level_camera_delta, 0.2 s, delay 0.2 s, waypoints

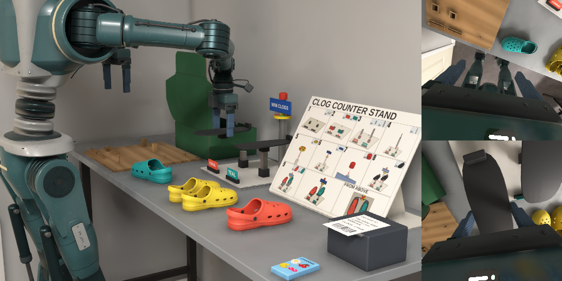R 36 353 1811, 0 100 0, 46 0 -89, 77. L -299 217 1846, 0 100 0, 61 0 -79, 110. Base. Camera 1294, 0 21 98, 100 1 0

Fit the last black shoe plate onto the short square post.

R550531543501501499490 L500500500 B500500500
